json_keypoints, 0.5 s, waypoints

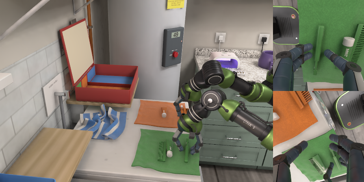R 452 -132 90, 5 -2 -100, -90 42 -6, 49, tips 0 -33 145, 12 32 146, -12 32 147. L 454 17 30, 0 0 -100, 100 -7 0, 26, tips 0 22 145, 12 -21 147, -12 -21 147. Base. Camera 561 791 628, 11 -90 -42, -99 -13 1
{"right": {"points": [446.0, -129.0, 209.8, 483.0, -146.5, 91.9, 420.9, -117.4, 88.1], "thumb": [0.0, -33.5, 145.3], "index": [11.5, 32.3, 146.5], "middle": [-11.5, 32.3, 146.6]}, "left": {"points": [454.7, 17.3, 150.1, 477.3, 15.2, 30.0, 431.5, 18.5, 30.1], "thumb": [0.0, 21.5, 145.2], "index": [11.5, -21.5, 146.8], "middle": [-11.5, -21.3, 146.8]}, "base": [0.0, 0.0, 0.000]}

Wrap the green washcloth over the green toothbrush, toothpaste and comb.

{"right": {"points": [446.0, -129.2, 209.7, 483.0, -146.6, 91.8, 420.9, -117.5, 88.0], "thumb": [0.0, -33.4, 145.7], "index": [11.5, 31.4, 146.0], "middle": [-11.5, 31.3, 146.2]}, "left": {"points": [454.6, 18.0, 142.2, 477.0, 15.8, 22.2, 431.9, 19.0, 22.3], "thumb": [0.0, 22.0, 145.4], "index": [11.5, -19.0, 147.0], "middle": [-11.5, -18.9, 147.0]}, "base": [0.1, -0.1, 0.000]}
